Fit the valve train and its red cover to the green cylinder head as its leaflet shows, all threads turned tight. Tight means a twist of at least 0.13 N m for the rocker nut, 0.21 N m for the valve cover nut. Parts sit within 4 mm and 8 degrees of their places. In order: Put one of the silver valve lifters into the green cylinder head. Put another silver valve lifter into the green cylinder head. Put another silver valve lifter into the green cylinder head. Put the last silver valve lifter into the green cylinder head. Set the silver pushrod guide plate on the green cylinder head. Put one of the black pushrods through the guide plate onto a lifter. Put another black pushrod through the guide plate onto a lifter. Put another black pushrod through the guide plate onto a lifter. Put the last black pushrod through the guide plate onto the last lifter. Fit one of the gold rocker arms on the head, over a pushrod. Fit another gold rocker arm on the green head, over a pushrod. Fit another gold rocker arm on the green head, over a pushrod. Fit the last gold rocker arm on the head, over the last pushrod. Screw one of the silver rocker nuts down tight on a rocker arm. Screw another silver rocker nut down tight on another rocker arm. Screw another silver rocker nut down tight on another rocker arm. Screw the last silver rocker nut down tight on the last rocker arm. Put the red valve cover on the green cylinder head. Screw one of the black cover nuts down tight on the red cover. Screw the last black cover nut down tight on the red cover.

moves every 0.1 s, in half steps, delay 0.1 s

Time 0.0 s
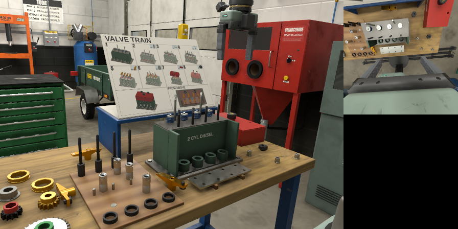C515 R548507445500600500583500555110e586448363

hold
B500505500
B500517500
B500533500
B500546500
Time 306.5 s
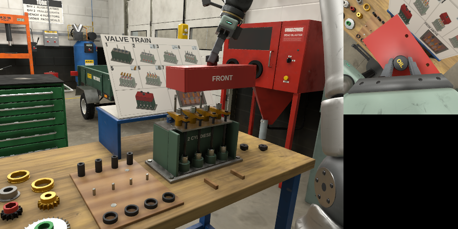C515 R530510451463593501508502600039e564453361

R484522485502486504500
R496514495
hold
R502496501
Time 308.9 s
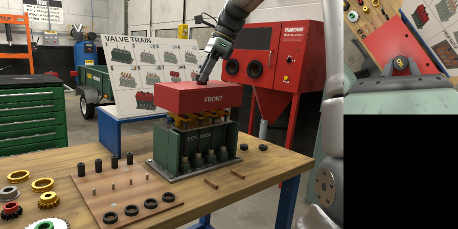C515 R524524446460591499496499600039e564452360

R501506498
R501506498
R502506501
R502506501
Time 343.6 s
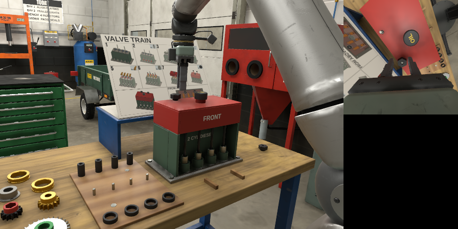C515 R512531453500600500517500401039e533461366

R593462530500436500500
R594468532498434499500
R594474532500432500503
R591488529500432500500
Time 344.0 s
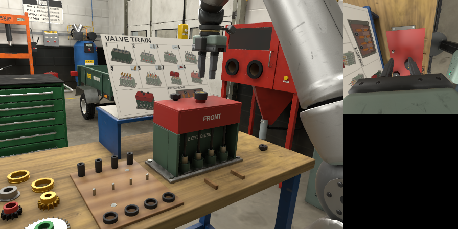C515 R533523460500600500562500421040e542460370

R589504528500432500500
R582526528500430500500
R578540527500430500500
R573558523501430498500
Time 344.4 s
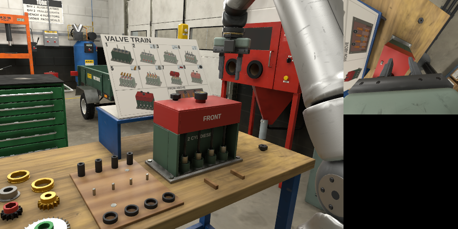C515 R552525466500600500593500464042e551462375

R569574522501432498500
R563582520500434500500
R558586519500434500500
R557586518500436500500
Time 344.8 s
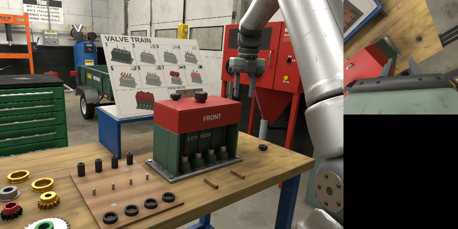C515 R567542471500600500599500515042e559466382

R558584519501436498500
R558586519501436498500
R557588518500436500500
R558586519500438500500
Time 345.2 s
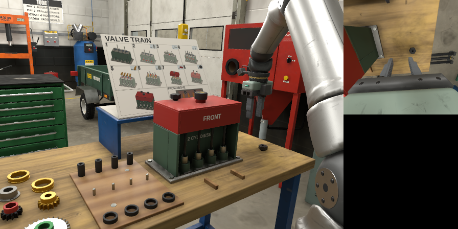C515 R580561475500600500579500561042e567473390

R555582520502440501500
R545568514502450501500
R533548510501464498500
R516524505501480498500
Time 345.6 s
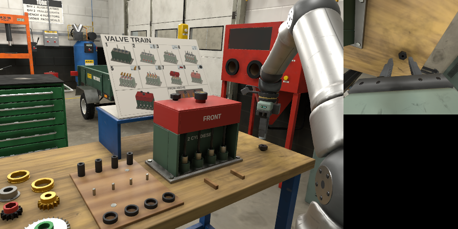C515 R591578479500600500548500588042e576482397

R506508502
hold
hold
R498514499500500500500
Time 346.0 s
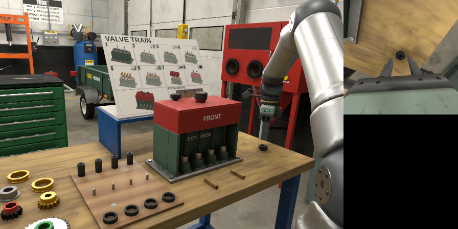C515 R592580479500600500543500590042e578484398

R498530499
R497536500
R498536499500498500500
R500534500
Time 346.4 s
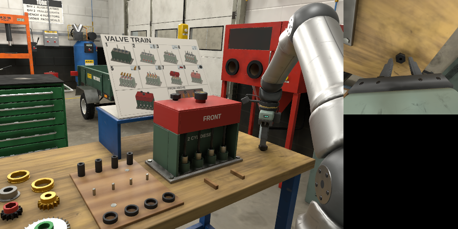C515 R592586479500600500543500590042e578486400

R500528500
R500516500
R500506500500500500460
R500500500500500500460
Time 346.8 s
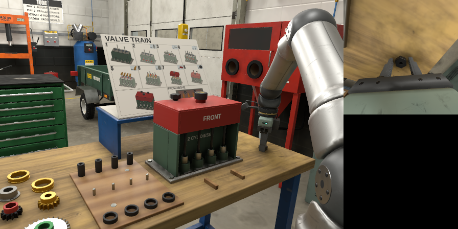C515 R592591479500600500542500591042e578489401

R500500500500500500464
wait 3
R500496500
R500476500
R494452498500498500500
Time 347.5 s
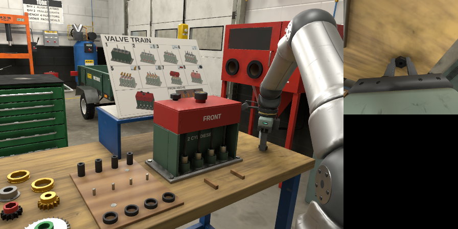C515 R592591479500600500542500591028e578489401

R478434496500478500500e484466478
R460424492500458500500
R450418490500448500500
R447414487500442500500
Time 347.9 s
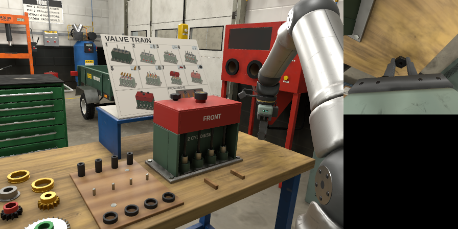C515 R587577478500600500527500596028e576481396

R444414487497442500500
R443414489497442500500
R443416489500444500500
R440416487500448500500
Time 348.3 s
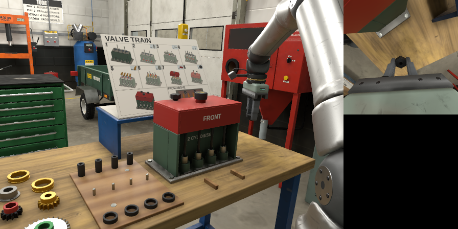C515 R575558476500600500482500598028e573473389

R434420487500446500500
R427428487500442500500
R421436485500438500500
R415446483499436502500
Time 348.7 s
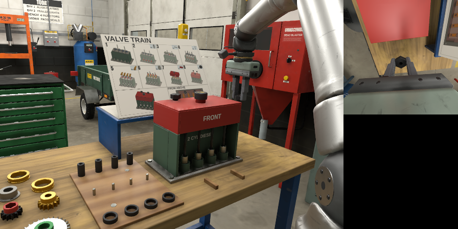C515 R560540473500600500442500582028e569467384

R409460481499436502500
R406472481500438500500
R408482482500444500500
R418492485500452500500
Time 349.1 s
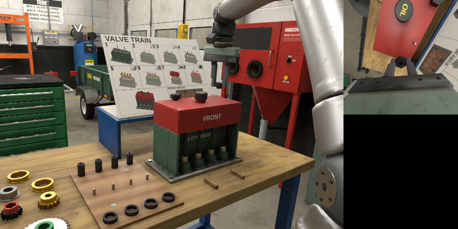C515 R540531469500600500410500544028e564465382

R449508488500470500500
R478520496500486500500
R493518500
hold
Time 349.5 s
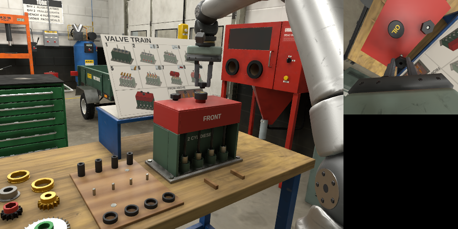C515 R528532466501600500402500521028e560466382

hold
hold
hold
R501504498
R501508498499500502500
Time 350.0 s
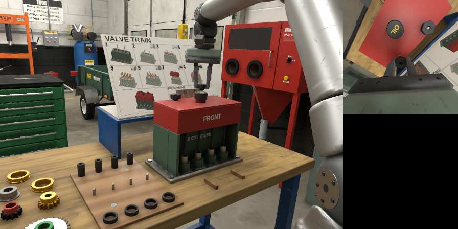C515 R528533466500600500402500520028e560466382

R501510498
R501512498
R500512500
R500510500
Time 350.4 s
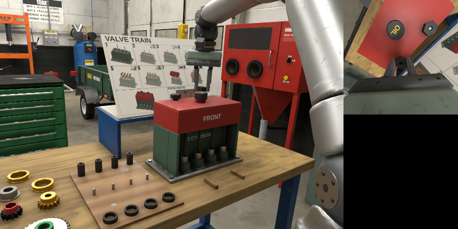C515 R528535466500600500402500520028e561466382

R500512500
R500510500
R500510500
R500510500
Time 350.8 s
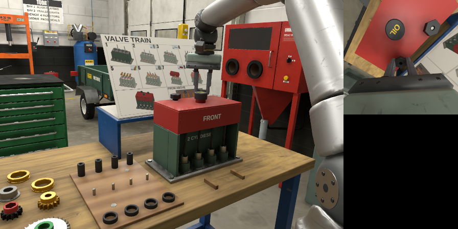C515 R528538466500600500402500520028e561466383

R500508500
R500500500
hold
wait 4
R500500500500544500500
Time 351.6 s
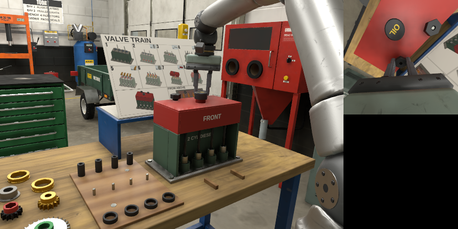C515 R528538466500600500402500520028e561467383

R500502500500588500500
R500502500500602500500
R502502501500604500500
R502502501500604500500
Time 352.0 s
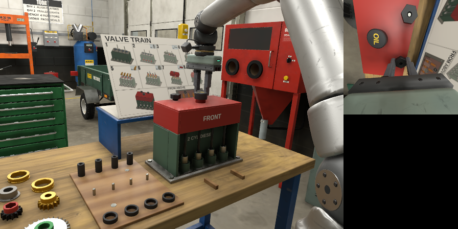C515 R528538466500600500433500574028e558466382

R502502501500602500500
R502502501500602500500
R502502501500604500500
R503502500500604500500
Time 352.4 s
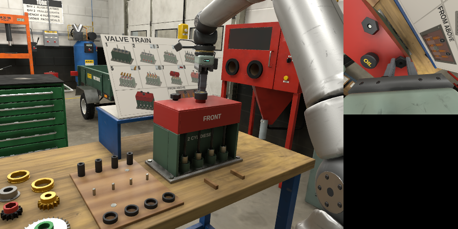C515 R528538466500600500506500600028e554465380

R503502500499604502500
R503502500499602502500
R503502500498602499500
R503502500497604500500
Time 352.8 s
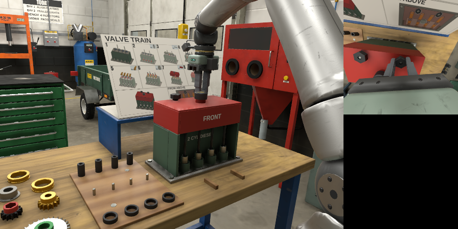C515 R528538466499600500576500565028e549465379

R503502500497604500500
R503502500497604500500
R501502498498602499500
R501502498497602500500
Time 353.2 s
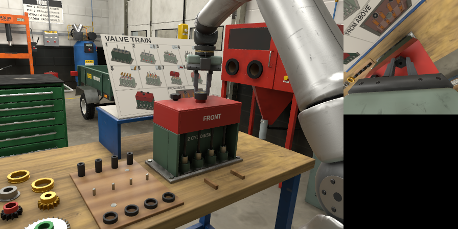C515 R528538466500600500600500491028e545465378

R501502498499604502500
R501502498500604500500
R501502498498602499500
R501502498499602502500
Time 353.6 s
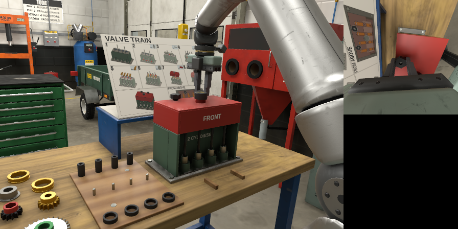C515 R528538466500600500563500422028e541466378

R501502498500604500500
R501502498498604499500
R501502498497602500500
R501502498500602500500
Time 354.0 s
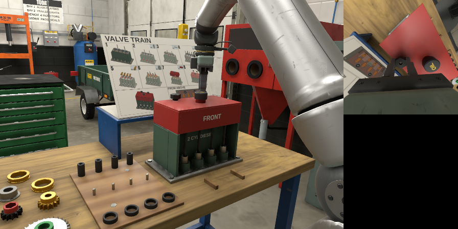C515 R528538466499600500489500401028e536467377

R501502498498598499500
R500502500498566499500
R500502500500530500511
hold
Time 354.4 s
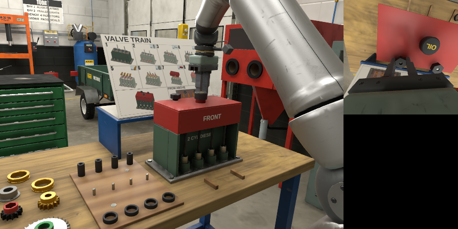C515 R528539466500600500435500424030e532468376

R500500500
hold
R500498500500492500500
R500500500500456500500
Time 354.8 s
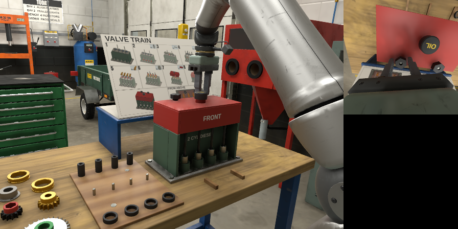C515 R528539466499600500434500425039e532468376

R500500500500418500500
R500500500500400500500
R500498500500396500500
R502500501500396500500
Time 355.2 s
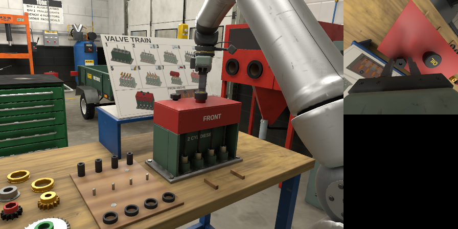C515 R528539466499600500491500400039e535467377

R500500503500398500500
R499500502500398500500
R498500499500396500500
R500500500500396500500
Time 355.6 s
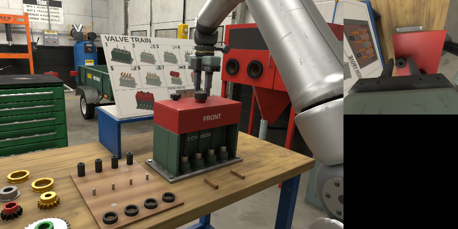C515 R528539466500600500565500424039e540466378

R500500500500398500500
R500500500500398500500
R500500500500396500500
R500500500500396500500
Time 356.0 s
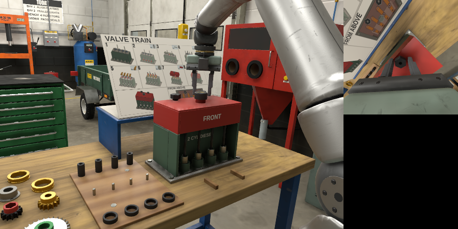C515 R528539466500600500600500493039e544466379

R500500500502398501500
R498502499502398501500
R500500500500398500500
R500500500500398500500
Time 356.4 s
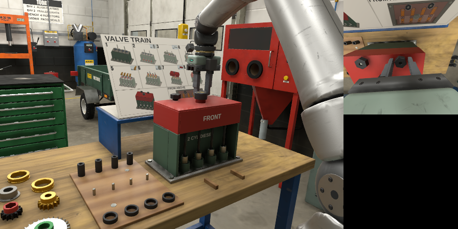C515 R528539466499600500575500567039e549465379

R500500500500396500500
R498500499501396498500
R500500500500398500500
R500500500500398500500
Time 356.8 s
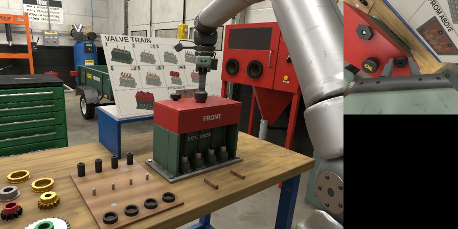C515 R528539466500600500504500600039e553465380

R500500500500396500500
R500500497500396500500
R501500498502398501500
R500502500502398501500
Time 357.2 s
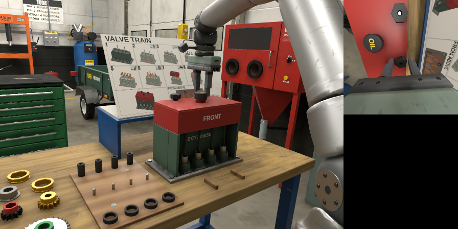C515 R528539466500600500432500573039e557466382

R500500500500404500500
R500500500500436500500
R500500500500470500500
R500500500
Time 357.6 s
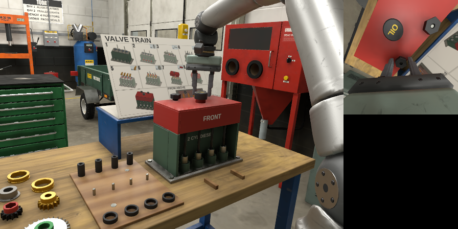C515 R528539466499600500403500523039e561466383

R502500501500498500500
R500500500500500500460
hold
R500500500
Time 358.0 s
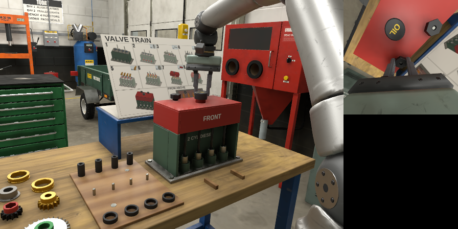C515 R528539466500600500402500520028e561467383

hold
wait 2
R500500500500544500500
R500500500500588500500
R500500500500602500500
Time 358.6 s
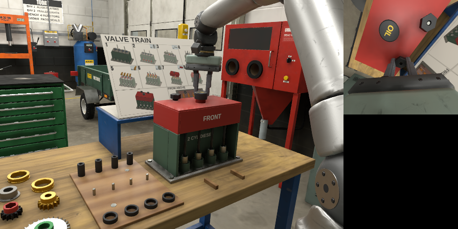C515 R528539466500600500409500542028e560466383

R500500500500604500500
R500500500500604500500
R502500501500604500500
R502500501500602500500
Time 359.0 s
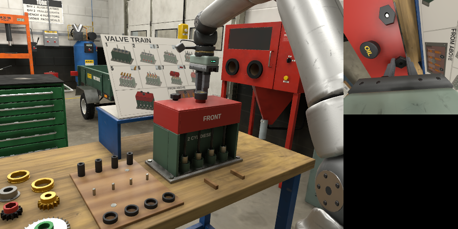C515 R528539466500600500467500595028e556465381

R502500501500602500500
R502500501500604500500
R503500500499604502500
R503500500499602502500
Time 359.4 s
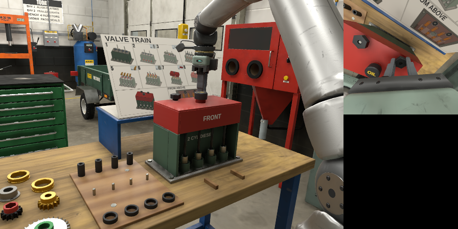C515 R528539466500600501545500589028e552465380

R503500500497602500500
R503500500497604500500
R503500500499604502500
R503500500500604500500
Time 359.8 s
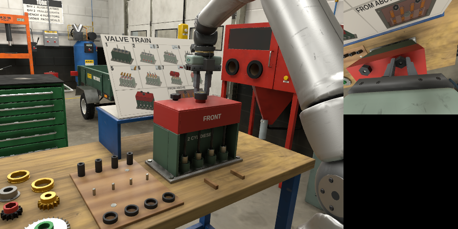C515 R528539466500600500595500530028e547465379

R501500498499602502500
R501500498499602502500
R501500498499604502500
R501500498499604502500
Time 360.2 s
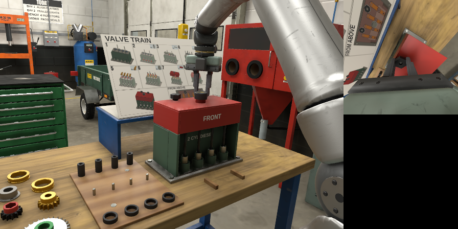C515 R528539466500600500588500453028e543466378

R501500498499602502500
R501500498500602500500
R501500498500604500500
R501500498500604500500
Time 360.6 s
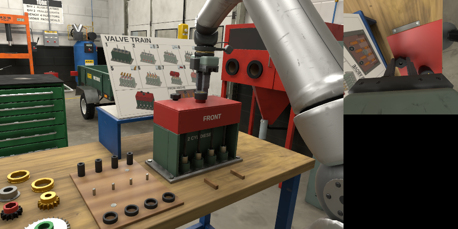C515 R528539466500600500528500404028e539466377

R501500498499602502500
R501500498499602502500
R501500498498598499500
R501500498498566499500
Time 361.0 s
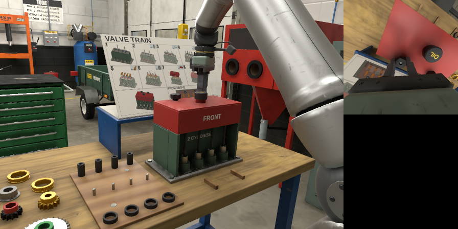C515 R528539466500600501452500412028e534467376

R500500500500530500511
hold
hold
hold
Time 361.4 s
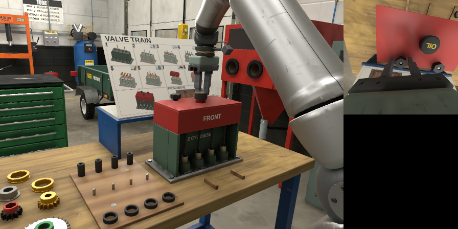C515 R528539466500600501433500425039e532468376

R500500500498492499500
R500500500500456500500
R500500500500416500500
R503500500500400500500
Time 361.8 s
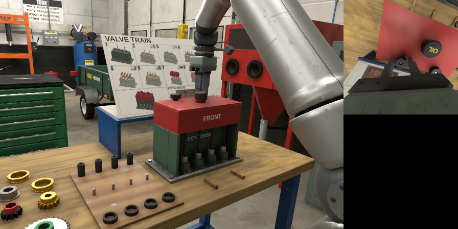C515 R528539466500600500453500412039e533468376

R500500500500398500500
R500500500500398500500
R500500500500396500500
R499500502500396500500
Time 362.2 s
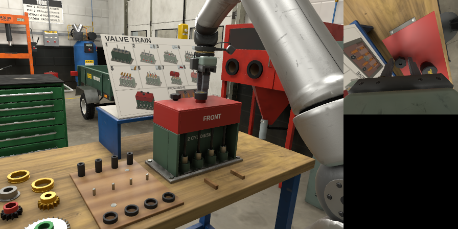C515 R528539466500600500530500405039e538467377

R500498500500398500500
R500500500500398500500
R500500500500396500500
R499500502500396500500
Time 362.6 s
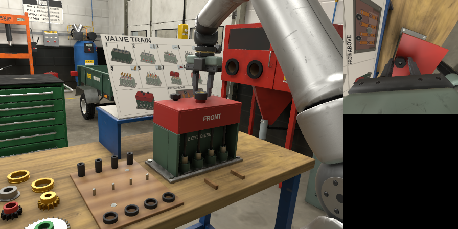C515 R528539466500600500589500455039e542466378

R500500500500398500500
R500500500500398500500
R500500500500398500500
R500500500500398500500
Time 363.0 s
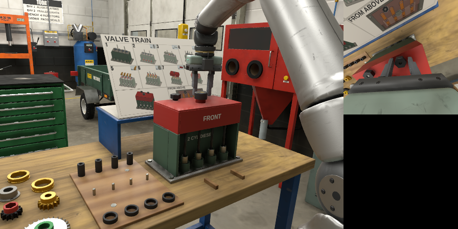C515 R528539466500600500595500532039e547465379

R500500500500396500500
R498500499500396500500
R498502499500398500500
R500500500500398500500
